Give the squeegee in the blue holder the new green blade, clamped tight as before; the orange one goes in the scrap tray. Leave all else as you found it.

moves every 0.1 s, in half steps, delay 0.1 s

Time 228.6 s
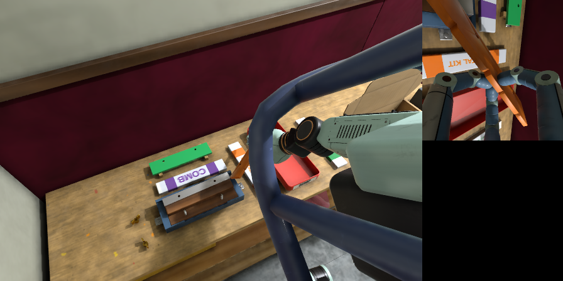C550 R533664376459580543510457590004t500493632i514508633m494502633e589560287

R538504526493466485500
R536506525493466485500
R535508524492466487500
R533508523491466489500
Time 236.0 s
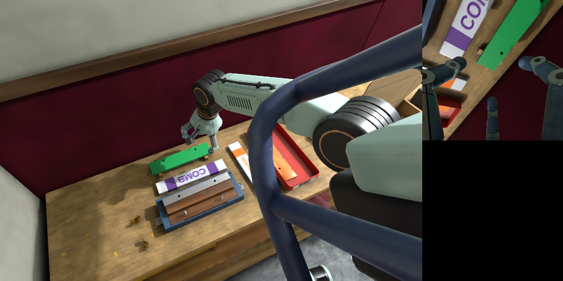C550 R487668392488598516454480586084t500450647i543525646m457525646e557581320

R413544496482510488500
R429546498487510491500
R450538499490508493500
R473522501
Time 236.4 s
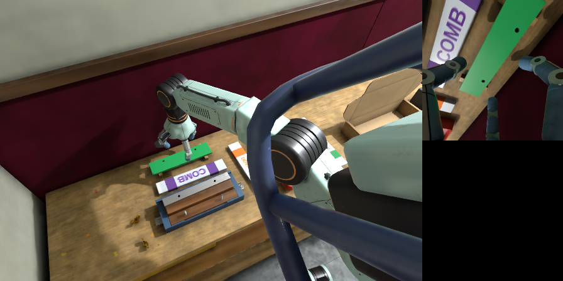C550 R470677391497600504460495591084t500450647i543525646m457525646e538603329

hold
hold
hold
hold
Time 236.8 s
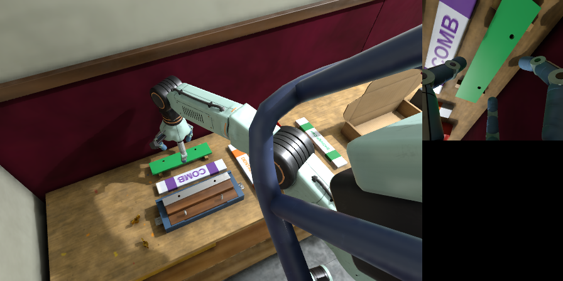C550 R468679391498600503460497592084t500450647i543525646m457525646e534610331

hold
hold
R501500503
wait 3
R498526496
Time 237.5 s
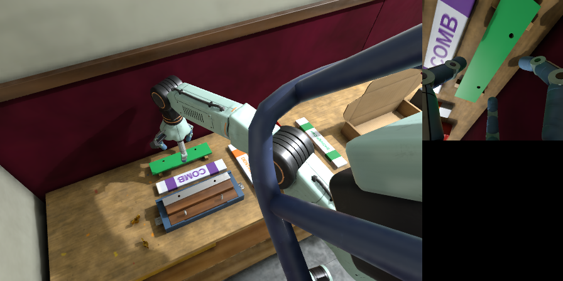C550 R468679391498600503460496592084t500450646i543525646m457525646e534610331

R496550495
R497550498
R500534500502500501500
R500518500
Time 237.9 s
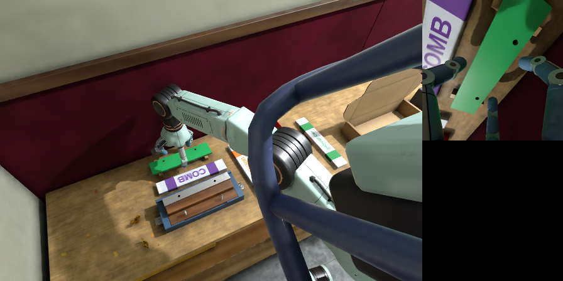C550 R468688391498600503460496592084t500450646i543525646m457525646e534612331

R500504500
hold
hold
Rt500506500i495497500m505497500
Rt500510495i491495495m509495495
